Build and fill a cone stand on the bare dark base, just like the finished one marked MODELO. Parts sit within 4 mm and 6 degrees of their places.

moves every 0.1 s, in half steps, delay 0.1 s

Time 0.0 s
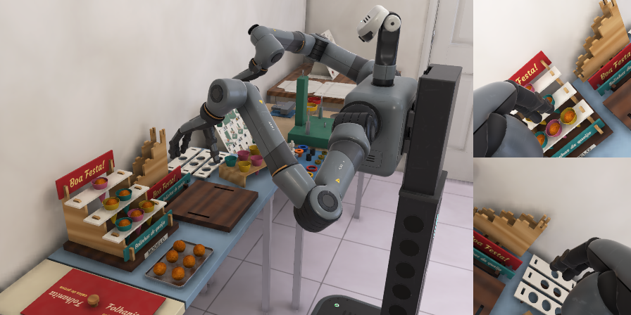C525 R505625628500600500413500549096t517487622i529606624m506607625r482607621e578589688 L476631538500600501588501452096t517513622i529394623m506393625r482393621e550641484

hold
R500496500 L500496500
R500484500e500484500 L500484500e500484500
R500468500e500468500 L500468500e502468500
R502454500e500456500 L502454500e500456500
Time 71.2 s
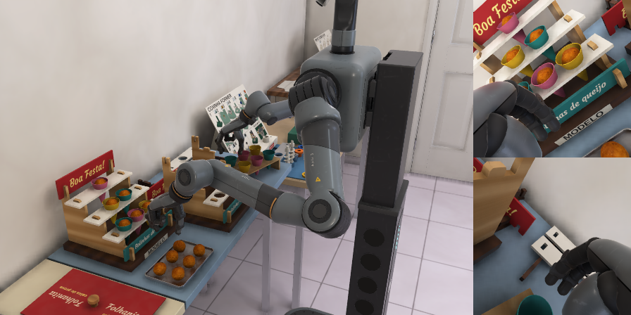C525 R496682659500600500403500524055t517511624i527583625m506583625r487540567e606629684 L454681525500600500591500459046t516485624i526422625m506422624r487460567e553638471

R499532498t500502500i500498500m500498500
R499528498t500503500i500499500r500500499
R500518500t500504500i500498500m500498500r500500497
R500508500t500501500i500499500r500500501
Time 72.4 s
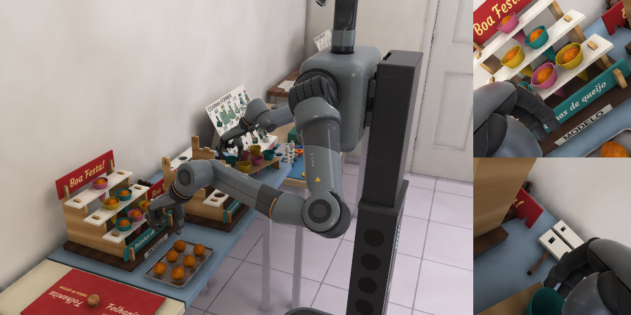C525 R496688659500600500403500523044t517516624i526576625m506576625r487540566e606632682 L454681525500600500591500459046t516485624i526422625m506422624r487460567e553638471

Rt500505499i500498499m500498499
Ri500498500m500497500r500500497
Rr500501498
hold
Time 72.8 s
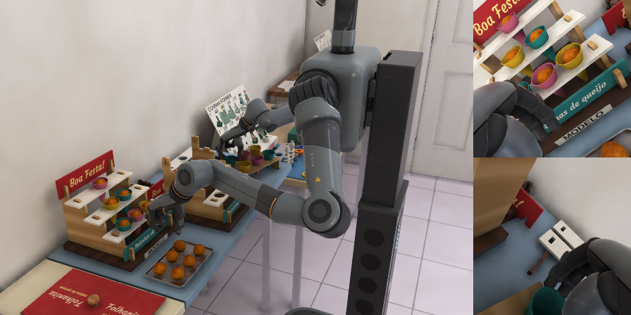C525 R496688659500600500403500523043t517517623i526576624m506577625r487541562e606632682 L454681525500600500591500459046t516485624i526422625m506422624r487460567e553638471

hold
R500484500
R500468500
R500458500
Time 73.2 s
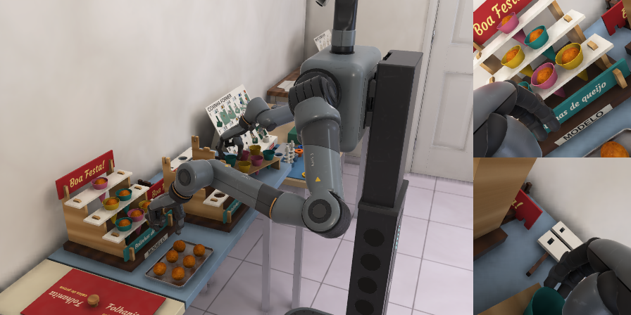C525 R496685659500600500403500523043t517517623i526576624m506577625r487541562e606630683 L454681525500600500591500459046t516485624i526422625m506422624r487460567e553638471

R502454499
R499450498
R498446494
R495432480
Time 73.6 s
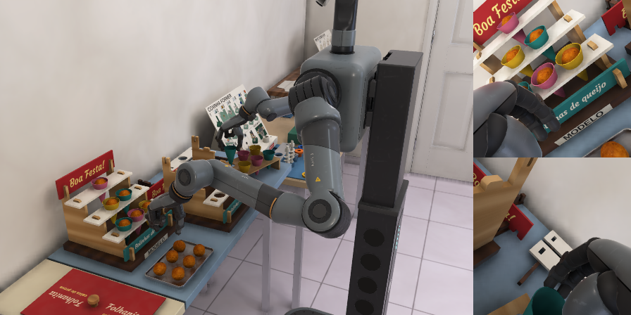C525 R496674659500600500403500523043t517517623i526576624m506576625r487541562e605627685 L454681525500600500591500459046t516485624i526422625m506422624r487460567e553638471

R489420462e462488513
R484422440
R481430422499502498500
R479442410
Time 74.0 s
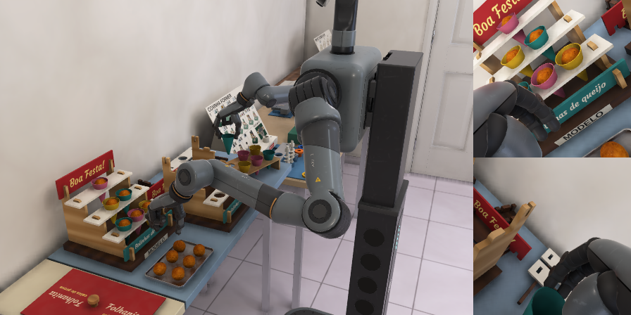C525 R493658647500600500403500524043t517517623i526576624m506576625r487541562e594627686 L454681525500600500591500459046t516485624i526422625m506422624r487460567e553638470

R479456402502502499500
R481470396
R482480394500502500500
R484492393
